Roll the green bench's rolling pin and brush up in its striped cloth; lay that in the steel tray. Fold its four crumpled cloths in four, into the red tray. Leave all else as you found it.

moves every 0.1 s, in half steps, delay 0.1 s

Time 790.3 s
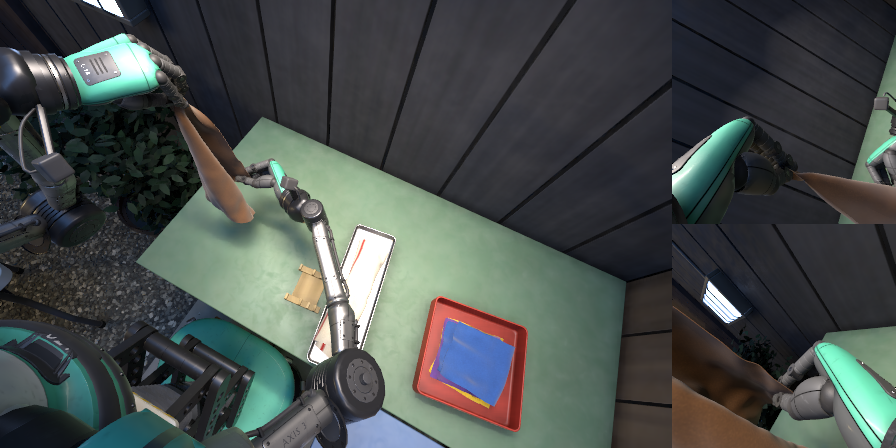C564 R452654356404526511512500599000t514540625i520550625m504548626r488547622l473549610e510630245 L442589347520582553416542467000t512457624i523453625m504450626r487453622l472452609e378635317

hold
hold
hold
hold
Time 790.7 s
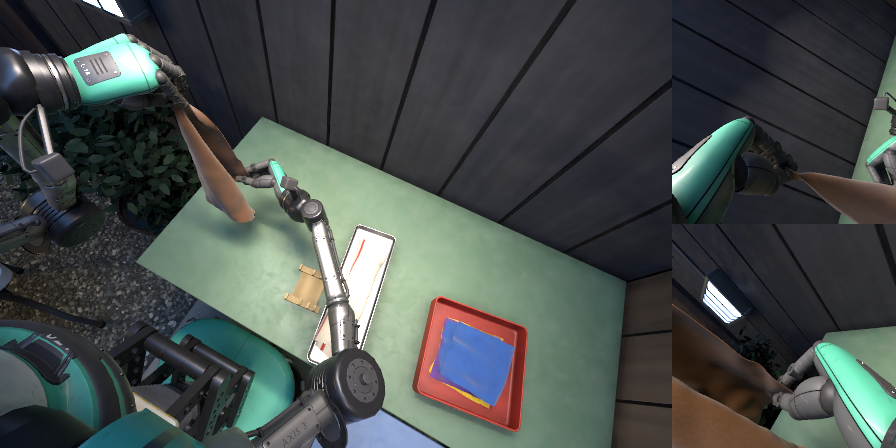C564 R452654356404526511512500599000t514540625i520550626m503548626r488547622l473549610e510630245 L442589347520582553416542467000t512457624i523453625m504450626r487453622l472452609e378635317

hold
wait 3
R508496497501500497500 L495502503502502503500
R517492493502498492500 L491504508505504504500e479500505
R529488490503494486500 L485508513509508506500e461500510
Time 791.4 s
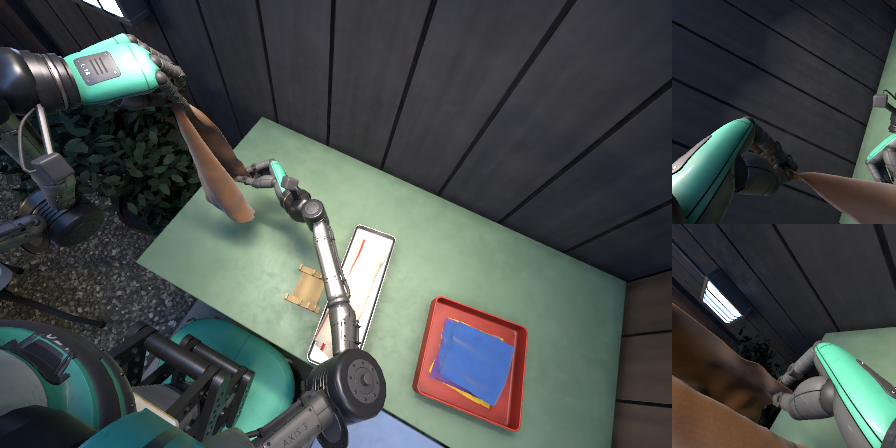C564 R453653356404527511512500599000t514540625i520550626m503548626r488547622l473549610e510630244 L442589347520582554415541468000t512457624i523453625m504450626r487453622l472452609e378635317

R537484487503492483500 L479510519510512508500e455504509
R543480485506490481500 L476512521512514511500
R545476484507490478500 L477514523515514512500
R540476485508492476500 L480516521514514510500
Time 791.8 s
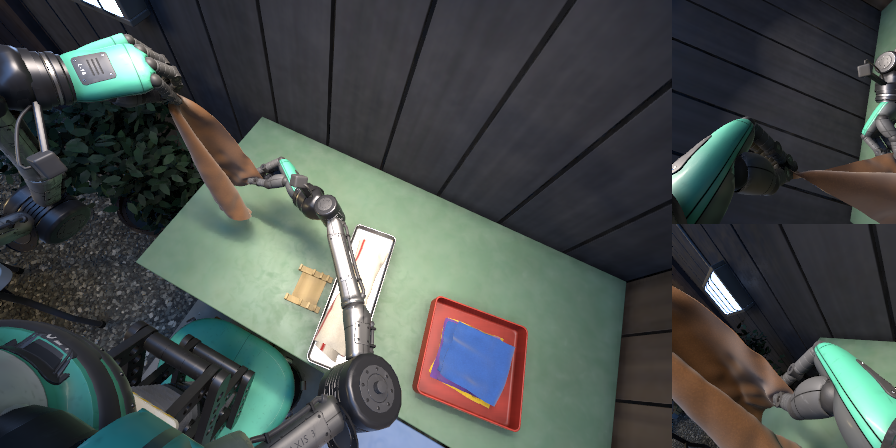C564 R461650353408539507505495600000t514540625i520550626m503548626r488547622l473549610e515625243 L438591352519579559410538479000t512457624i523453625m504450626r487453622l472452609e370636319

R536478485508494476500 L484516518513514508500
R530476487508498476500 L484516516513512508500
R528476488508500476500 L486516515511510509500
R524476489509500474500 L487516513510510508500
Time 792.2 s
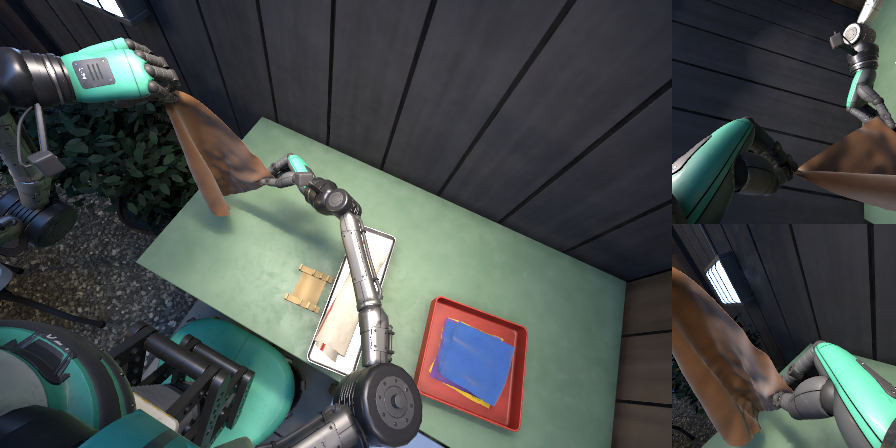C564 R468646350416554507501489599000t514540625i520551626m503548626r488547622l473549610e520619240 L434595356520574564406533491000t512457624i523453625m504449626r487453622l472452609e362638317

R524478489509500474500 L490516514510510508500
R521478488509500474500e520460484 L492518513510510508500
R519476489508500476500e519460485 L492518513510510508500
R518476490508502476500 L492518513509510506500
